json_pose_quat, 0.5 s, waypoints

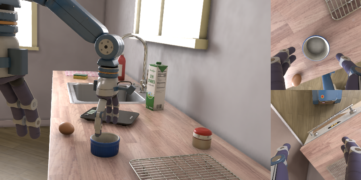R 659 -225 204, 0 0 -100, 0 100 0, 126, tips 0 -75 146, 12 74 147, -12 74 147. L 659 233 88, 0 0 -100, 0 -100 0, 104, tips 0 61 146, 12 -60 147, -12 -60 147. Camera 907 -514 366, -21 96 -21, 97 23 7
{"right": {"position": [0.659, -0.225, 0.204], "rotation": [0.002, 0.001, -1.000, -0.001], "gripper": 0.126, "thumb": [0.000, -0.075, 0.146], "index": [0.012, 0.074, 0.147], "middle": [-0.012, 0.074, 0.147]}, "left": {"position": [0.659, 0.233, 0.088], "rotation": [0.000, 1.000, 0.000, -0.001], "gripper": 0.104, "thumb": [0.000, 0.061, 0.146], "index": [0.012, -0.060, 0.147], "middle": [-0.012, -0.060, 0.147]}}

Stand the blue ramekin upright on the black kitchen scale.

{"left": {"position": [0.661, 0.232, 0.032]}}
